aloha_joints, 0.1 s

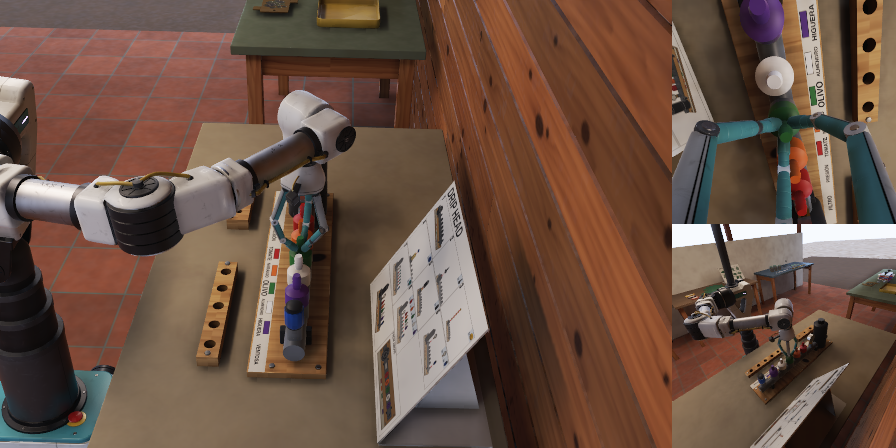R joints 103 26 -91 72 -82 93 87, 629 -55 129, -3 5 -100, -75 66 6, 9, tips 0 -9 197, 10 5 198, -11 6 199. Torso joints 263. Base. Camera 694 -1285 1024, 0 83 -56, 100 1 2
[1.804, 0.462, -1.588, 1.260, -1.428, 1.622, 1.524, 0.05, 0.000, -0.009, 0.197, 0.010, 0.005, 0.198, -0.011, 0.006, 0.199, 0.263, 0.000, 0.000, 0.000]

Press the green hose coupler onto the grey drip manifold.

[1.804, 0.463, -1.587, 1.262, -1.426, 1.623, 1.533, 0.02, 0.000, -0.010, 0.197, 0.011, 0.005, 0.198, -0.012, 0.006, 0.199, 0.263, 0.000, 0.000, 0.000]
